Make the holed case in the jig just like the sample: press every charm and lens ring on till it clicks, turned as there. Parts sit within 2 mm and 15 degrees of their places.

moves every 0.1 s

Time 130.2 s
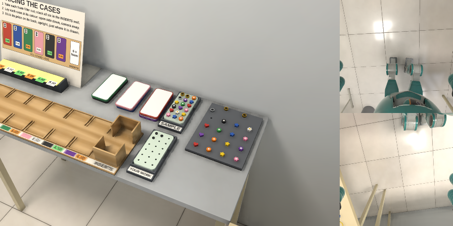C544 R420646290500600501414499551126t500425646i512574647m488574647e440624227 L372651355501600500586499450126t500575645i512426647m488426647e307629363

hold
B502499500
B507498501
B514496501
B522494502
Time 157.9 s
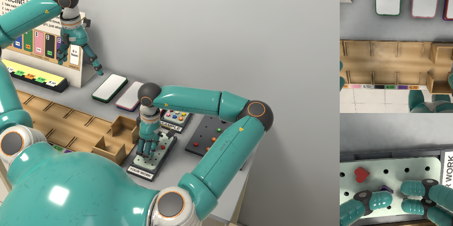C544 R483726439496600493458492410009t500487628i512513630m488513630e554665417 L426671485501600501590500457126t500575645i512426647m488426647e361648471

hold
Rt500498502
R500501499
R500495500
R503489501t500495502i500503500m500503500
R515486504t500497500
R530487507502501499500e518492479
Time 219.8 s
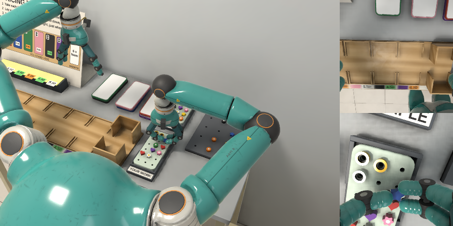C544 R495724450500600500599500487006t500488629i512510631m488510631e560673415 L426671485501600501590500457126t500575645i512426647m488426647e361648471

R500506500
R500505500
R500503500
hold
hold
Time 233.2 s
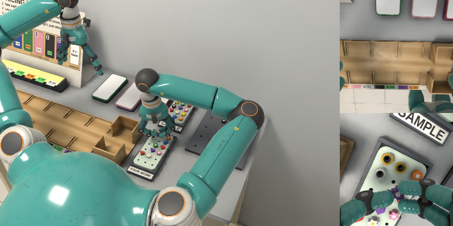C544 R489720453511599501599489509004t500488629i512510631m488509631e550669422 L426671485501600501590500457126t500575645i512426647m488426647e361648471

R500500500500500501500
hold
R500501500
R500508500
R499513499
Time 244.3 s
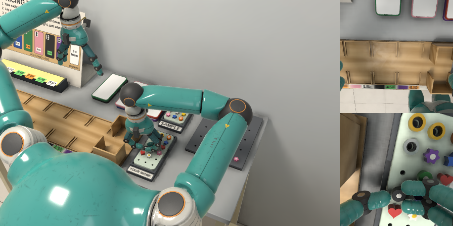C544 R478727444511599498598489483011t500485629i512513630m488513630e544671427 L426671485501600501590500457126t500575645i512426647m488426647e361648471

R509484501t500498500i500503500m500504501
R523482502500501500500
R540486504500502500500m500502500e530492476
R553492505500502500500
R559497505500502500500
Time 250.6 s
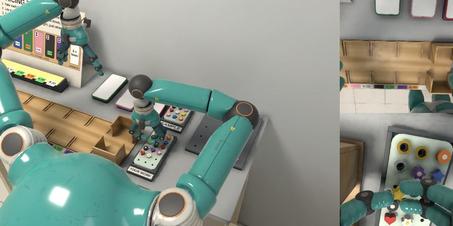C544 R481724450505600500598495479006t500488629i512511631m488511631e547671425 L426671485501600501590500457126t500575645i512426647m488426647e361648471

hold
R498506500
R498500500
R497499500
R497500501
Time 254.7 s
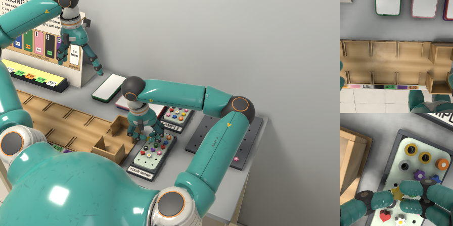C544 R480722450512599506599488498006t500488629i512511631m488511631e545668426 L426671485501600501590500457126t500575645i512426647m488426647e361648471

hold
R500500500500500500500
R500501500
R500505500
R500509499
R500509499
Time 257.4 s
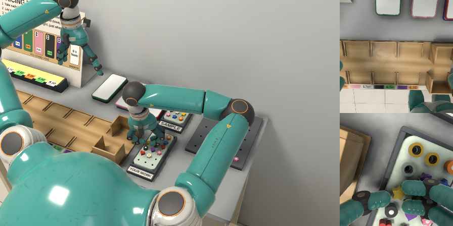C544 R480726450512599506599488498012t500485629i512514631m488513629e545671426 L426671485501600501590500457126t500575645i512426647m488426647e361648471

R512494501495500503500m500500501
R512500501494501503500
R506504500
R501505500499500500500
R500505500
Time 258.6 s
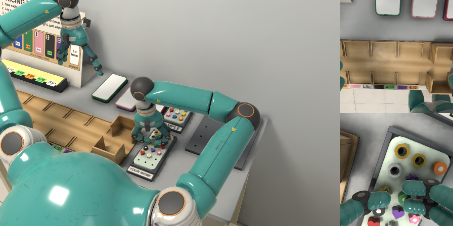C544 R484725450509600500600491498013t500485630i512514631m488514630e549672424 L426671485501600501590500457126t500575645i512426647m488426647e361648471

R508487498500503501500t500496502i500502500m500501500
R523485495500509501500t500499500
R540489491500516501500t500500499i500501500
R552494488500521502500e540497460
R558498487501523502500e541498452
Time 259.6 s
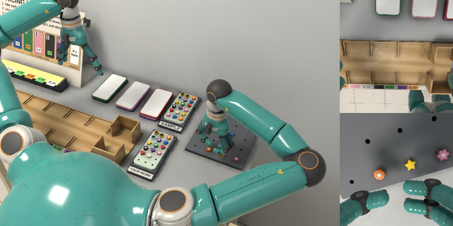C544 R537720438501600499573499431015t500483630i512515631m488515631e579671381 L426671485501600501590500457126t500575645i512426647m488426647e361648471

R553506488501522501500
R540508491501516501500
R525507495500510500500
R510503498
hold
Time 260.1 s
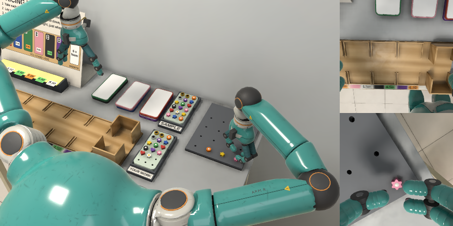C544 R553723435499600500556500417015t500483630i512515631m488515631e582671366 L426671485501600501590500457126t500575645i512426647m488426647e361648471

hold
hold
hold
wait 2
R499511501
R499521501
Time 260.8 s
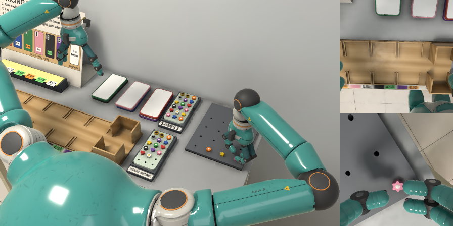C544 R553726435500600500556500417015t500483630i512515631m488515631e582672367 L426671485501600501590500457126t500575645i512426647m488426647e361648471

R500517500
R500509500t500505500i500496500m500496500e500498498
Rt500506500i500495500m500495500e499496500
Ri500495500m500495500
Rt500504500i500495500m500495500
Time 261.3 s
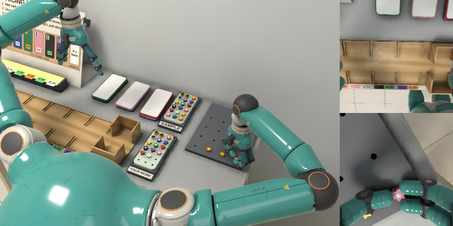C544 R553730435500600500556500417006t500488630i512511631m488511631e582672367 L426671485501600501590500457126t500575645i512426647m488426647e361648471

Rt500499500i500499500m500495500
Rt500498499m500495500
Rt500500499i500499499m500497500
Rt500503498i500497498m500499498
R500500501t500504498
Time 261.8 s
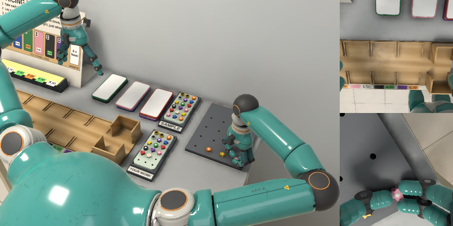C544 R553730435500600500556500417005t500488630i512511631m488508631e582672367 L426671485501600501590500457126t500575645i512426647m488426647e361648471

R500496501
R499492500t500503499
R497487500t500502499m500498499
R493484499
R482482499
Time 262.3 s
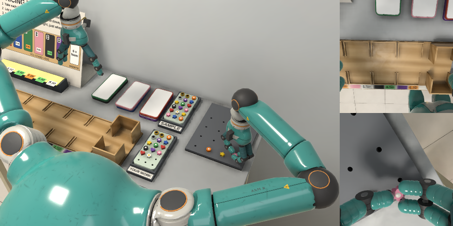C544 R550723435500600500556500417005t500488629i512511631m488509630e582671367 L426671485501600501590500457126t500575645i512426647m488426647e361648471

R469482499
R456488499
R447494499
R444498499500500499500
R443500499500499500500e486496542
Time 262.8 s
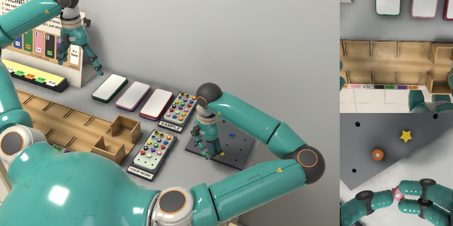C544 R523719434501600500556500417005t500488629i512511631m488509630e578669382 L426671485501600501590500457126t500575645i512426647m488426647e361648471

R443500499e481494544
R443500499i500496498e475493547
R443500499500500500500e472493547
R443501499e467492546
R444502499
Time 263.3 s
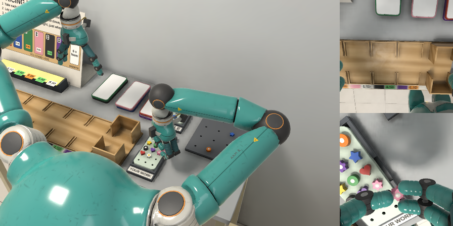C544 R491719434501600500557500418005t500488629i512510631m488509630e563665408 L426671485501600501590500457126t500575645i512426647m488426647e361648471

R446503499
R455504499500499501500
R468503500
R484501500
hold
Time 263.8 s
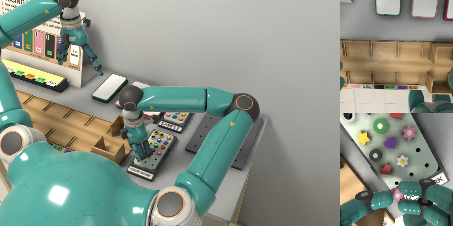C544 R473720433500600500558500418004t500488629i512510631m488509630e546663423 L426671485501600501590500457126t500575645i512426647m488426647e361648471

R500500500
hold
R500502500
R499508500
R498513500
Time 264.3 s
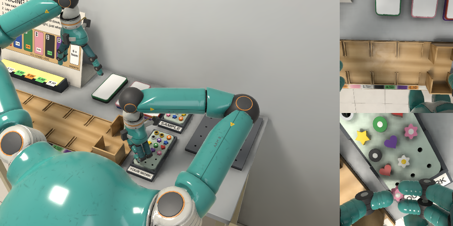C544 R472722433500600500558500418004t500488629i512510631m488509630e546664423 L426671485501600501590500457126t500575645i512426647m488426647e361648471

R499512500
R500508500
R500506500
R500505500
R500503500
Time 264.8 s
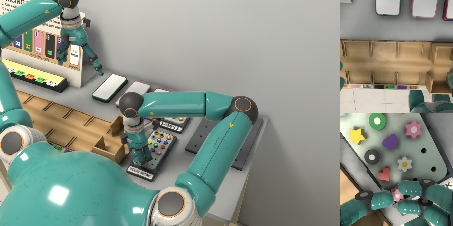C544 R472726433500600500558500418005t500488629i512510631m488509630e546667424 L426671485501600501590500457126t500575645i512426647m488426647e361648471

Rt500502500
hold
hold
R500502500
R500504500
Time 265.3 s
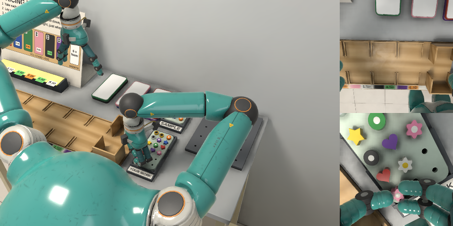C544 R472727433500600500558500418005t500488629i512510631m488509630e546667424 L426671485501600501590500457126t500575645i512426647m488426647e361648471

R500504500
hold
Ri500496498m500498499
Rt500503499
Rt500502500i500497499
Rt500501500i500499500m500499500
Rt500499500i500501500m500501500
Rt500497500i500502500m500502500
Ri500503500m500503500
hold
R500499500
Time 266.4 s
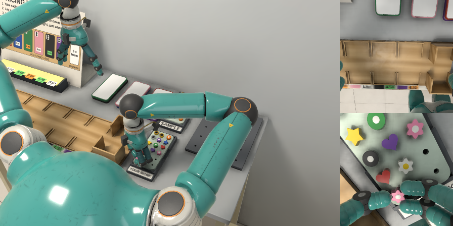C544 R472728433500600500558500418009t500486629i512513630m488511630e546668425 L426671485501600501590500457126t500575645i512426647m488426647e361648471

R500493500
R502486500500501500500t500497500i500503500m500503500
R516482501501503500500m500504500e514488486
R532483503501506500500e528490475
R547489505501508501500e537497465
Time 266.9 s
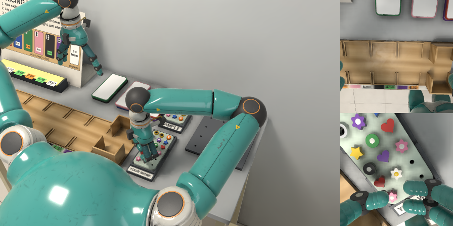C544 R479721434500600501554501416016t500483629i512516630m488515630e553664419 L426671485501600501590500457126t500575645i512426647m488426647e361648471

R557495505501510501500
R560499505501511501500
R561500506501511500500
R561500506501511500500
R560501506501511500500
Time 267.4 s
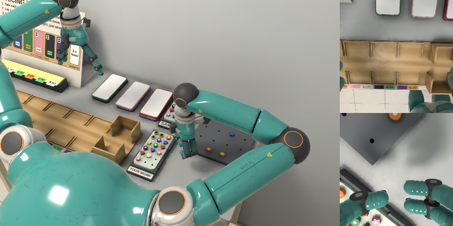C544 R513719437498600503535504407016t500483629i512516630m488516630e574668392 L426671485501600501590500457126t500575645i512426647m488426647e361648471

R560503506501511500500
R558505506501511500500e512502461
R547507505501509500500
R534507503501506499500
R518504502
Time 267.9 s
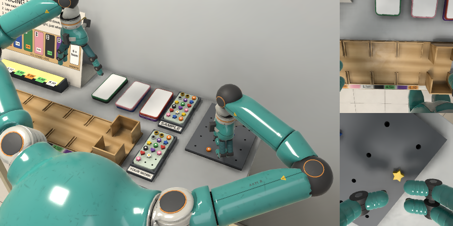C544 R541722440499600505518505402016t500483629i512516630m488516630e581670374 L426671485501600501590500457126t500575645i512426647m488426647e361648471

hold
R499500500500501500500
hold
hold
R499512501
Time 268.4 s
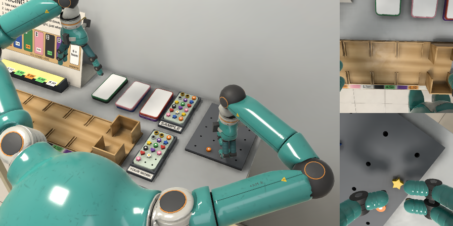C544 R542723440499600505517505402016t500483629i512516630m488516630e581670373 L426671485501600501590500457126t500575645i512426647m488426647e361648471

R499521501
R500518501
R500509500t500505500i500496500m500496500
Rt500506500i500495500
Rm500496500
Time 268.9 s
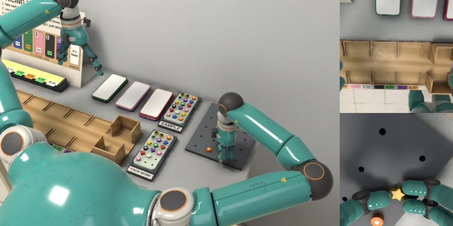C544 R542730440499600505517505402010t500486629i512514630m488513630e581672373 L426671485501600501590500457126t500575645i512426647m488426647e361648471

Rt500504500i500495500m500495500
Rt500498500i500499500
Rt500499500m500501500
Rt500501499i500498499m500499499
Rt500502499
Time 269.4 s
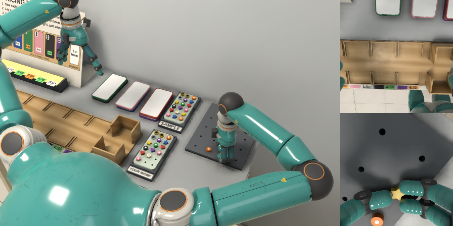C544 R542730440499600505517505402007t500487629i512511631m488511630e581672373 L426671485501600501590500457126t500575645i512426647m488426647e361648471

hold
hold
hold
Rt500502499i500498499
Rm500498499
R500497500
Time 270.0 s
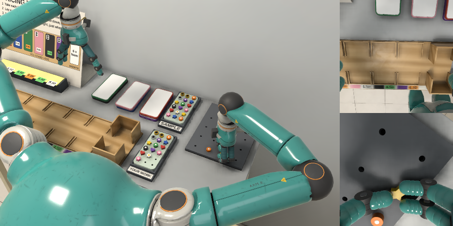C544 R542729440499600505517505402007t500487629i512511631m488511630e581672373 L426671485501600501590500457126t500575645i512426647m488426647e361648471

R500492500
R498487500
R494483500
R482480498500499500500
R469480496e494488515
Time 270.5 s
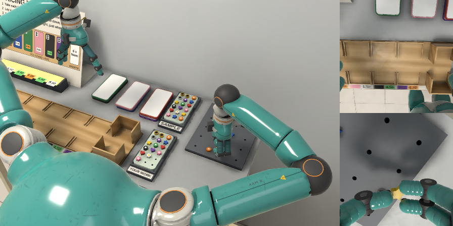C544 R536721440499600506518506402007t500488629i512511631m488511630e580670375 L426671485501600501590500457126t500575645i512426647m488426647e361648471

R455488494
R445496493
R441500493500499500500
R442501494
R442501493i500497498
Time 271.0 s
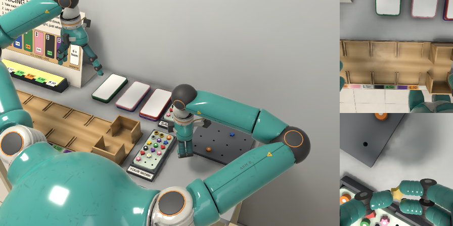C544 R505719436499600506519506402006t500488629i512511631m488511630e572666395 L426671485501600501590500457126t500575645i512426647m488426647e361648471

R444502493t500502499e468491545
R454503494
R468504496500499500500
R484503498
R495501500
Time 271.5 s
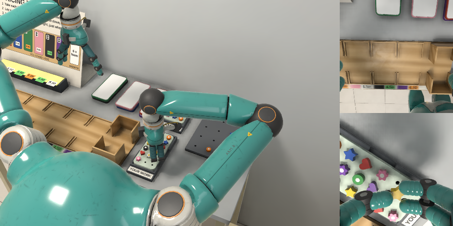C544 R487720434500600505520505402006t500488629i512511630m488510630e559663412 L426671485501600501590500457126t500575645i512426647m488426647e361648471

hold
R500500500500500501500
R500501500
R500507500
R500513500500501500500
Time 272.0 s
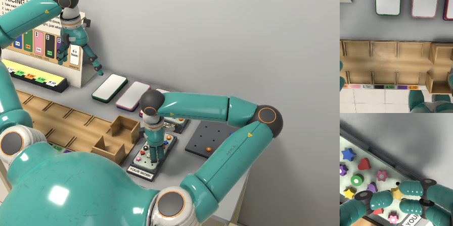C544 R487722434499600505519505402006t500488629i512511630m488510630e559664412 L426671485501600501590500457126t500575645i512426647m488426647e361648471

R500512500
R500507501
R500506500
R500505500
R500503500
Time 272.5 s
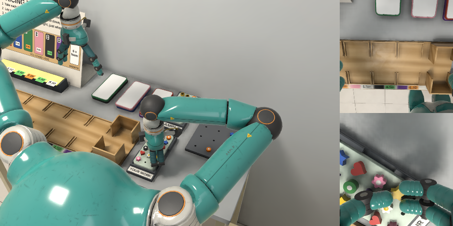C544 R487726434499600505519505402006t500488629i512511630m488510630e560667413 L426671485501600501590500457126t500575645i512426647m488426647e361648471

hold
hold
R500502500
R500504500
hold
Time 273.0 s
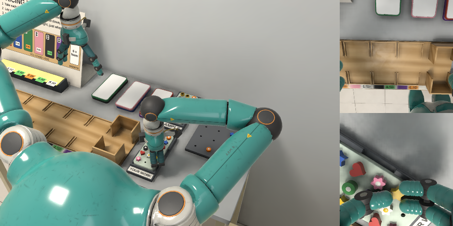C544 R487727434499600506519506402006t500487629i512511630m488510630e560667413 L426671485501600501590500457126t500575645i512426647m488426647e361648471

hold
Rt500502500i500498500
Rt500501500i500499500m500499500
Rt500499500i500501500m500501500
Rt500498500i500502500m500502500
Rt500497500i500503500m500503500
Ri500502500
R500499500
